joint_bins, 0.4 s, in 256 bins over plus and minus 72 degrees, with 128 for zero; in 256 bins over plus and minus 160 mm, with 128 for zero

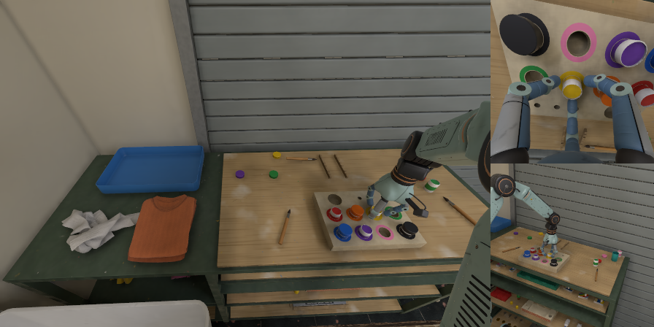R joints 29 21 100 7 50 -102, 411 -236 68, -1 1 -100, 38 93 1, 43, tips 0 -29 146, 25 15 147, -26 15 146. Torso joints 167. Base. Camera 63 206 622, 73 -3 -69, -5 -100 0

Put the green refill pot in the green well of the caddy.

129 126 124 127 134 128 80 128 128 128 128 128 128 128 128 128 128 128 128 128
